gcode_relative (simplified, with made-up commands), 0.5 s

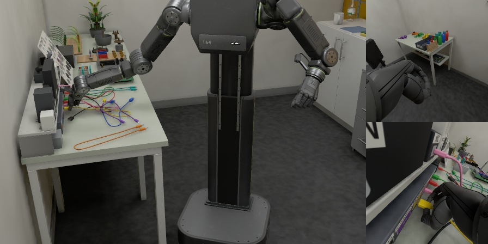R 95 -777 18, 20 -35 -92, -86 -51 1, 3, tips 12 28 90, 15 50 92, 6 38 53, -8 36 47, -19 35 43. L 418 304 262, 4 -50 -87, -100 -9 0, 0, tips 14 -36 90, 16 -46 91, 5 -37 57, -8 -35 51, -18 -34 46. Base. Camera 1820 344 827, -87 -27 -41, -28 96 -3

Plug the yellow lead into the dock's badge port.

T1 G91 G1 X1.8 Y-0.1 Z0.6 A-1.6 B-0.8 C-3.3 S0.0
